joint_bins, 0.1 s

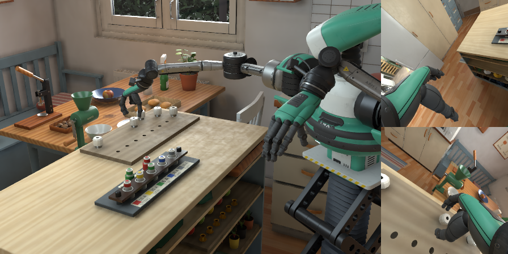R joints 98 86 -94 61 -114 61 -135, 434 -760 97, -1 1 -100, 45 -89 -1, 56, tips 15 11 124, 24 82 125, 7 83 125, -10 40 66, -22 39 59. L joints 109 58 -67 121 80 -98 60, 443 170 298, 0 0 -100, -100 0 0, 96, tips 15 12 123, 21 -106 124, 4 -106 125, -13 -107 122, -28 -104 102. Torso joints 260. Base. Camera 1123 884 747, -47 -80 -38, -86 52 -2

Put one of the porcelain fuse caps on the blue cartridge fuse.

126 125 128 117 131 126 125 149 128 128 128 128 128 128 128 128 128 128 128 128 128 128 128 128 128 128 128 128 128 128 255 128 128 128 128 128 128 128 128 128 128 128 128 128 128 128 128 128 128 128
